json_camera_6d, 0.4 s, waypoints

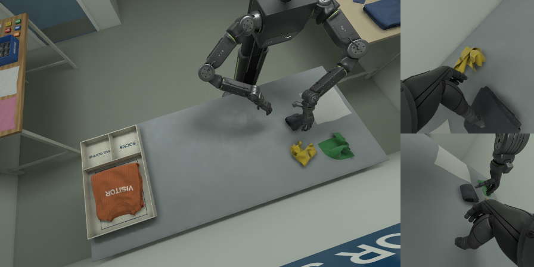R 416 -159 1191, 7 35 93, 95 25 -17, 46, tips 13 11 104, 18 69 106, 3 68 105, -10 69 102, -23 71 92. L 644 -66 1159, 4 28 96, -27 -92 28, 81, tips 12 11 103, 18 -88 105, 3 -90 105, -11 -90 102, -23 -85 87. Base. Camera 1187, -7 -35 -93
{"right": {"position": [0.416, -0.159, 1.191], "rotation": [0.295, -0.901, 0.316, 0.953, 0.254, -0.167], "gripper": 0.046, "thumb": [0.013, 0.011, 0.104], "index": [0.018, 0.069, 0.106], "middle": [0.003, 0.068, 0.105], "ring": [-0.010, 0.069, 0.102], "little": [-0.023, 0.071, 0.092]}, "left": {"position": [0.644, -0.066, 1.159], "rotation": [-0.962, 0.269, -0.038, -0.269, -0.921, 0.282], "gripper": 0.081, "thumb": [0.012, 0.011, 0.103], "index": [0.018, -0.088, 0.105], "middle": [0.003, -0.090, 0.105], "ring": [-0.011, -0.090, 0.102], "little": [-0.023, -0.085, 0.087]}, "base": [0.000, 0.000, 0.000]}

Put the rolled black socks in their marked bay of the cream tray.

{"right": {"position": [0.416, -0.159, 1.191], "rotation": [0.295, -0.901, 0.317, 0.953, 0.254, -0.167], "gripper": 0.046, "thumb": [0.013, 0.010, 0.104], "index": [0.018, 0.069, 0.106], "middle": [0.003, 0.069, 0.105], "ring": [-0.010, 0.069, 0.102], "little": [-0.023, 0.071, 0.092]}, "left": {"position": [0.637, -0.088, 1.159], "rotation": [-0.960, 0.277, -0.038, -0.272, -0.897, 0.349], "gripper": 0.081, "thumb": [0.012, 0.011, 0.103], "index": [0.018, -0.089, 0.105], "middle": [0.003, -0.090, 0.105], "ring": [-0.011, -0.090, 0.102], "little": [-0.023, -0.088, 0.085]}, "base": [0.000, 0.000, 0.000]}
